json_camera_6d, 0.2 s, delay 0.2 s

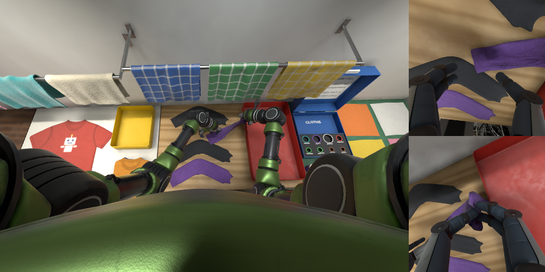R 238 -102 923, 0 -1 100, 97 26 0, 0, tips 0 -5 141, 12 7 143, -12 7 144. L 33 -15 992, 0 37 93, 99 -11 5, 69, tips 0 43 146, 12 -43 147, -12 -43 147. Base. Head 0 69. Camera 1015, 0 -36 -93
{"right": {"position": [0.238, -0.102, 0.923], "rotation": [0.261, -0.965, -0.013, 0.965, 0.261, 0.003], "gripper": 0.000, "thumb": [0.000, -0.005, 0.141], "index": [0.012, 0.007, 0.143], "middle": [-0.012, 0.007, 0.144]}, "left": {"position": [0.033, -0.015, 0.992], "rotation": [-0.122, -0.924, 0.363, 0.992, -0.113, 0.047], "gripper": 0.069, "thumb": [0.000, 0.043, 0.146], "index": [0.012, -0.043, 0.147], "middle": [-0.012, -0.043, 0.147]}, "base": [0.000, 0.000, 0.000], "head": [0.000, 1.199]}

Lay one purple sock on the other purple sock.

{"right": {"position": [0.239, -0.102, 0.923], "rotation": [0.261, -0.965, -0.013, 0.965, 0.261, 0.004], "gripper": 0.000, "thumb": [0.000, 0.014, 0.129], "index": [0.012, -0.009, 0.136], "middle": [-0.012, -0.007, 0.137]}, "left": {"position": [0.074, -0.015, 1.035], "rotation": [-0.379, -0.863, 0.335, 0.925, -0.340, 0.172], "gripper": 0.070, "thumb": [0.000, 0.044, 0.146], "index": [0.012, -0.043, 0.147], "middle": [-0.012, -0.043, 0.147]}, "base": [0.000, 0.000, 0.000], "head": [0.002, 1.197]}
